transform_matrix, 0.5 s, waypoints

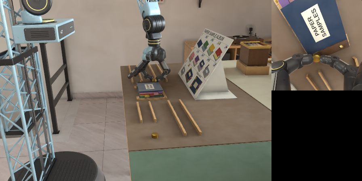R 615 -49 43, 0 0 -100, -91 42 0, 15, tips 0 -21 157, 30 126 156, 0 18 160, -30 121 160. Camera 526 -1330 448, -1 94 -34, 100 -1 -3
matrix: -0.421 -0.907 -0.002 0.615 -0.907 0.421 -0.003 -0.049 0.004 0.000 -1.000 0.043; gripper: 0.015; thumb: 0.000 -0.021 0.157; index: 0.030 0.126 0.156; middle: 0.000 0.018 0.160; ring: -0.030 0.121 0.160

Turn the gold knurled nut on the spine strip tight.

matrix: -0.423 -0.906 -0.004 0.616 -0.906 0.423 -0.002 -0.049 0.004 0.003 -1.000 0.041; gripper: 0.024; thumb: 0.000 -0.027 0.157; middle: 0.000 0.023 0.159
